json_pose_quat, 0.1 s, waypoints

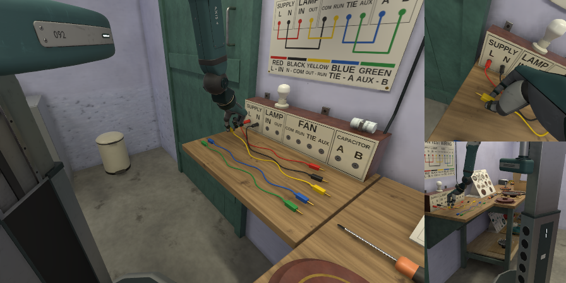R 432 409 51, -18 26 -95, 93 35 -8, 2, tips 15 33 125, 16 57 126, 6 44 66. Base. Camera 339 -325 368, 2 89 -45, 100 -3 -2
{"arm": {"position": [0.432, 0.409, 0.051], "rotation": [0.148, -0.568, -0.807, -0.056], "gripper": 0.002, "thumb": [0.015, 0.033, 0.125], "index": [0.016, 0.057, 0.126], "middle": [0.006, 0.044, 0.066]}, "base": [0.000, 0.000, 0.000]}

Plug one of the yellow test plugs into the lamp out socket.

{"arm": {"position": [0.448, 0.396, 0.060], "rotation": [0.199, -0.645, -0.736, -0.046], "gripper": 0.000, "thumb": [0.015, 0.041, 0.122], "index": [0.017, 0.049, 0.124], "middle": [0.006, 0.045, 0.063]}, "base": [0.000, 0.000, -0.001]}
